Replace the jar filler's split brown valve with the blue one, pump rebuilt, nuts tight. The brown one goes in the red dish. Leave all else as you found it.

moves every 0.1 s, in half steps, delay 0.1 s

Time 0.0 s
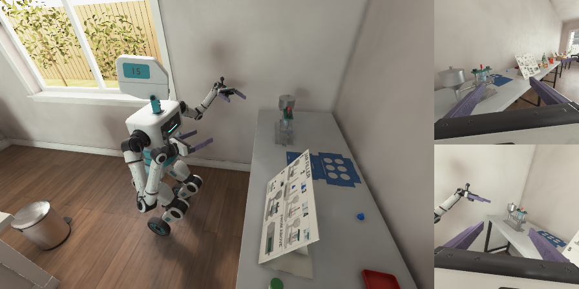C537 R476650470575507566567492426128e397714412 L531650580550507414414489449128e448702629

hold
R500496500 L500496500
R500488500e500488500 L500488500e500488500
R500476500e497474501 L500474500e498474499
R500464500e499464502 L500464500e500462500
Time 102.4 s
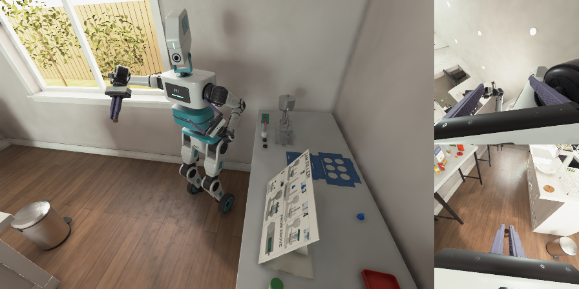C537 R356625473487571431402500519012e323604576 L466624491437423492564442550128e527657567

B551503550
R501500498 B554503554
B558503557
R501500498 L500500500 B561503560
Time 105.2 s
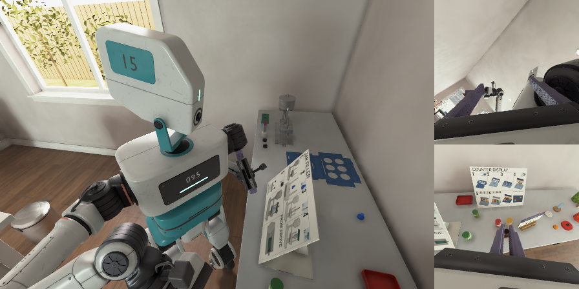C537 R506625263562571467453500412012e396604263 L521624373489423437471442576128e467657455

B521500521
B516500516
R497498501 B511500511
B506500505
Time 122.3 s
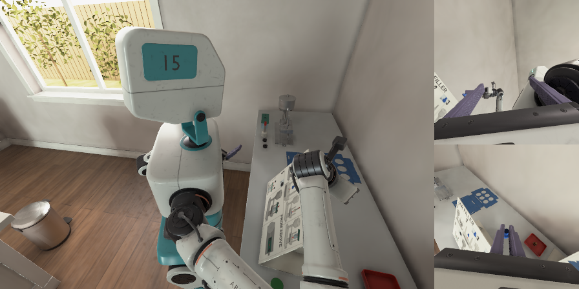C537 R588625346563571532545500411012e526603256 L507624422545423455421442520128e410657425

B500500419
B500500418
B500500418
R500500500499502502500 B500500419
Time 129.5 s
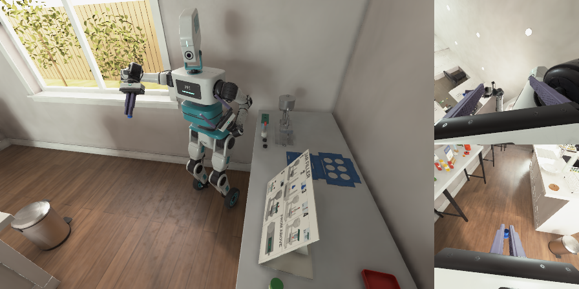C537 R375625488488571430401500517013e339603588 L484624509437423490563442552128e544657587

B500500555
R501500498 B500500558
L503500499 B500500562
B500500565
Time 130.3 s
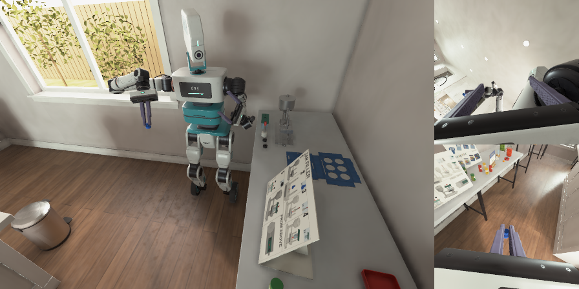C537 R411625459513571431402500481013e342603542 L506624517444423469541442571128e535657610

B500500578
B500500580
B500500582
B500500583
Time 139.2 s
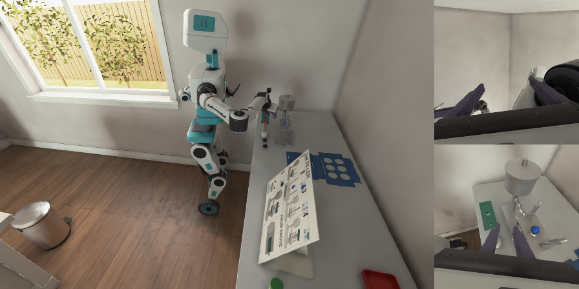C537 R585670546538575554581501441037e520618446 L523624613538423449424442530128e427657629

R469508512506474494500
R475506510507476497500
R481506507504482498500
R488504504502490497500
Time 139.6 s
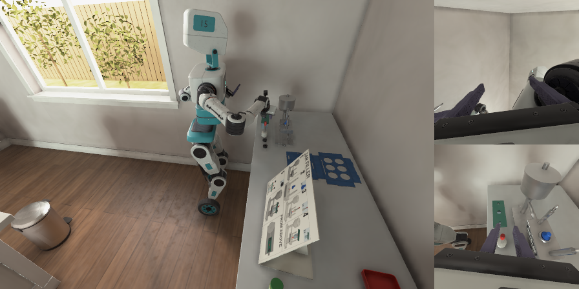C537 R579672548529572564591500458037e516621444 L523624613538423449424442530128e427657629

R491502504503494499500
R496502502
R499502502500498500500
hold
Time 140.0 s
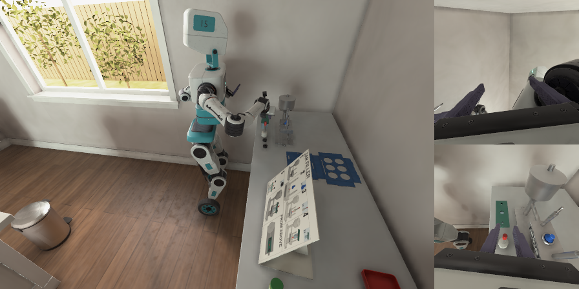C537 R578672549528571565592500461037e515621443 L523624613538423449424442530128e427657629

R500500500
hold
R500502500
R500522500
R500542500
R500548500
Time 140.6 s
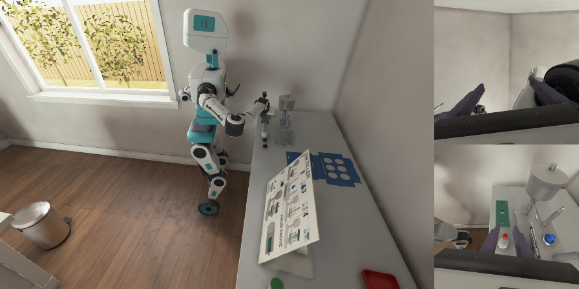C537 R577674549527571565592500461037e515622444 L523624613538423449424442530128e427657629

R500544500
R501534498
R500524500
R500514500
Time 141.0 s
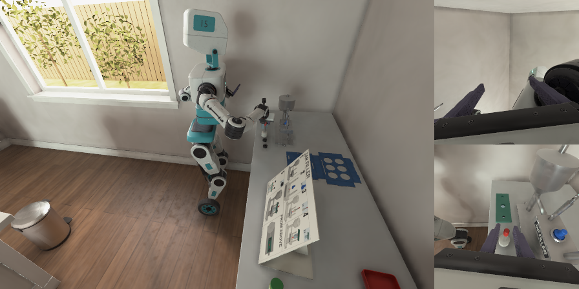C537 R578684549527571565592500461037e515626444 L523624613538423449424442530128e427657629

R498510499
hold
hold
R500500500500500500464
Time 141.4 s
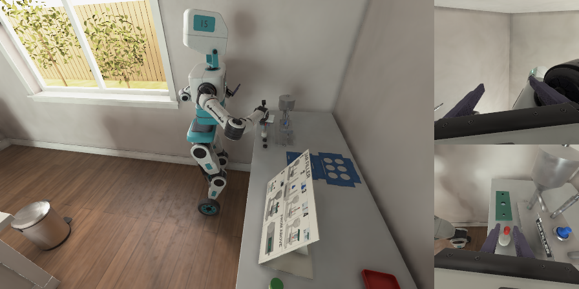C537 R577686549527571565592500461037e515627444 L523624613538423449424442530128e427657629

hold
hold
hold
hold
hold
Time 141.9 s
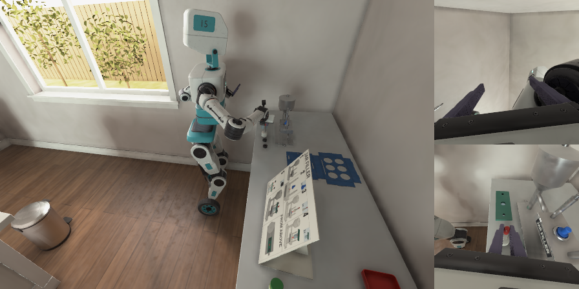C537 R577686548527571565592500461015e515627444 L523624613538423449424442530128e427657629

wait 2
R498472492
R498440485e485468486
R505416480
R516404482
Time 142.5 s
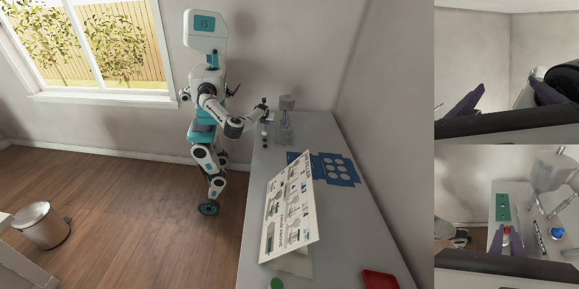C537 R577680547527571565592500461015e514624443 L523624613538423449424442530128e427657629

R524398484
R529396487
R530396490
R531396491
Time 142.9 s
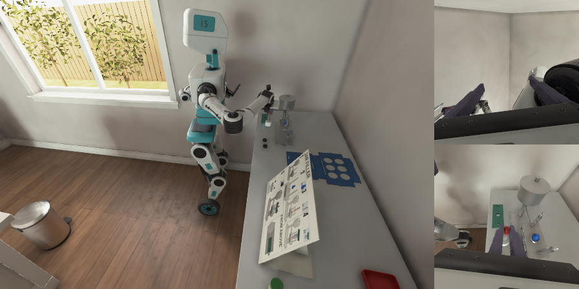C537 R582658543527571565592500461015e514616443 L523624613538423449424442530128e427657629

R533396492e524458515
R533398492
R533398492
R533398492
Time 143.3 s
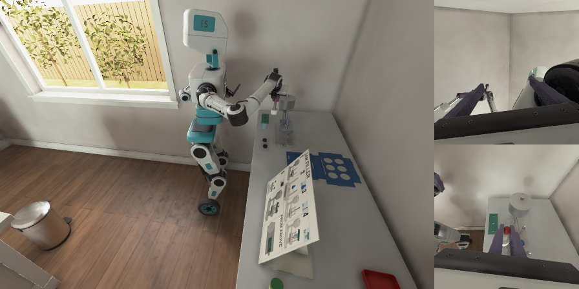C537 R589632541527571565592501461015e521606447 L523624613538423449424442531128e427657629

R535398493
R539400494
R546404493
R550422491
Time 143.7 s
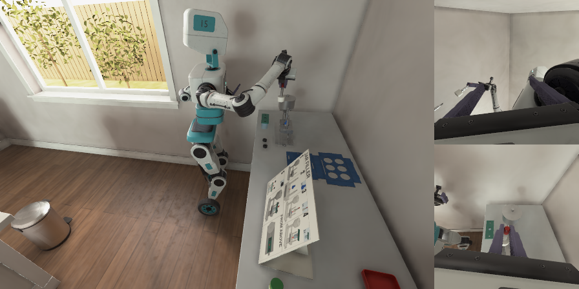C537 R598610539527571565592501462015e529597455 L523624613538423449424442530128e427657629

R551486489
R546554491e508518503
R533596492
R516606493
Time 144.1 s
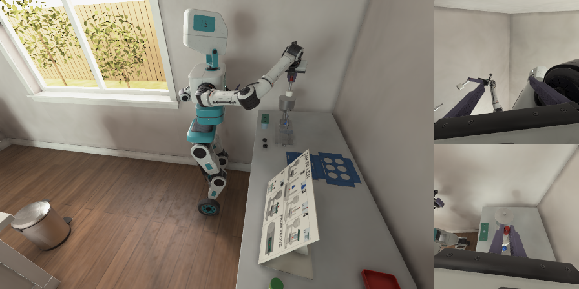C537 R608611537527571565592500461015e532599458 L523624613538423449424442530128e427657629

R507608497
R503604499
R501596498
R501580498
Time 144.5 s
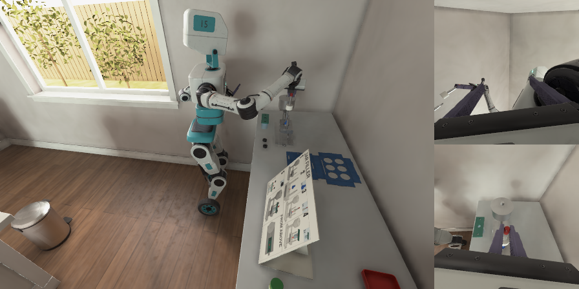C537 R609632537527571565592500461015e531607454 L523624613538423449424442530128e427657629

R500556500
R500536500
R500522500
R500514500
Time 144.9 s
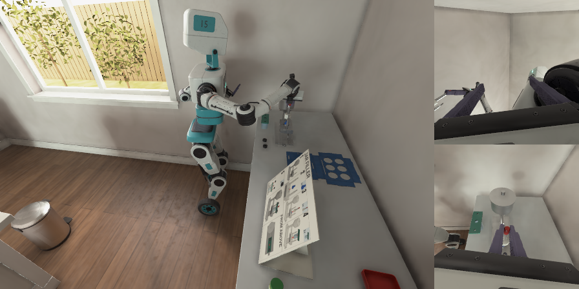C537 R610645537527571565592500461015e529613453 L523624613538423449424442530128e427657629

hold
hold
hold
R499514502
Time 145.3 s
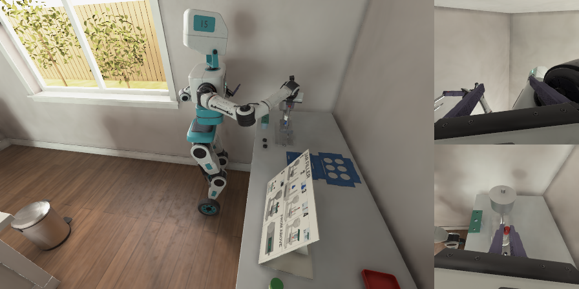C537 R610647537527571565592500461015e529614453 L523624613538423449424442530128e427657629

R499530502
R498534499
R498528499
R500520500
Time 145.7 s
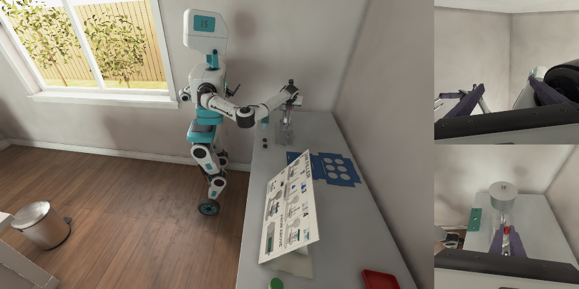C537 R609654537527571565592500461015e529617452 L523624613538423449424442530128e427657629

R500512500
R500506500
hold
hold
R500502500500500500521
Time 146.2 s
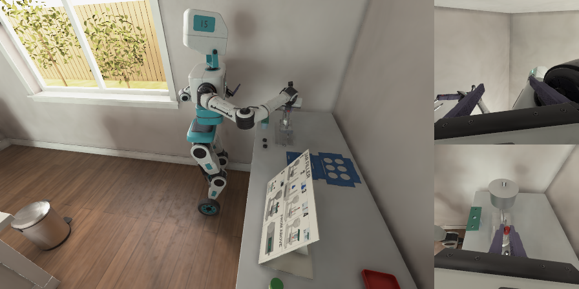C537 R609655537527571565592500461015e529618452 L523624613538423449424442530128e427657629

hold
hold
hold
hold
hold
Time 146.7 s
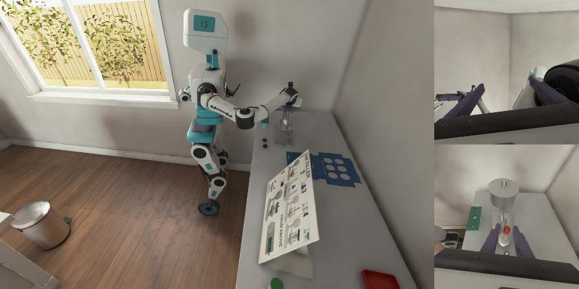C537 R609655537527571565592500461036e529618452 L523624613538423449424442530128e427657629

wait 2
R500470500
R496440502500500500540e504468500
R480428513500498500540
R460436527500494500540
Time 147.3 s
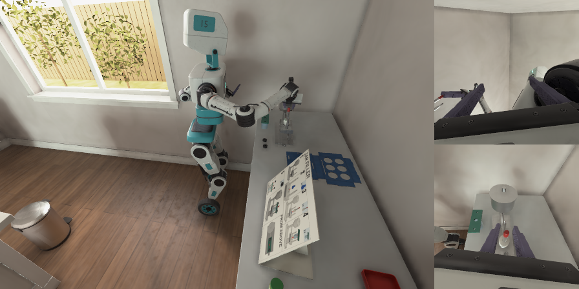C537 R608645538527571565592500462036e529613452 L523624613538423449424442530128e427657629

R440474540500490500540
R424518552500486500525
R422546558500486500500
R430556560500488500500
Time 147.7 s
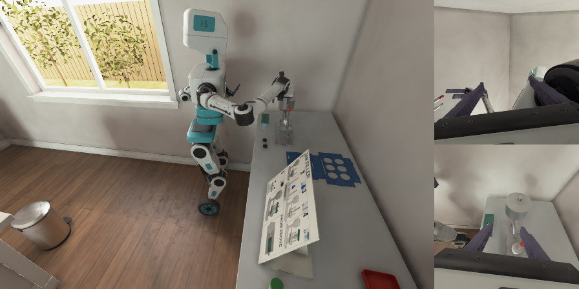C537 R594645547522571567595500469076e527612451 L523624613538423449424442530128e427657629

R444564564502490501500
R458568568502492501500
R472574572500494500500e532522529
R484574572500494500500e538524538
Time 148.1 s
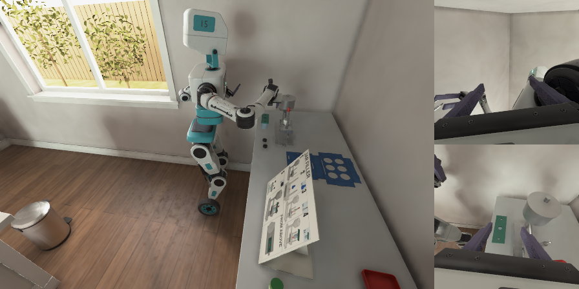C537 R583661564517571568597500476080e531618454 L523624613538423449424442530128e427657629

R495566565e537526539
R501558555e532522536
R504540540
R505524526
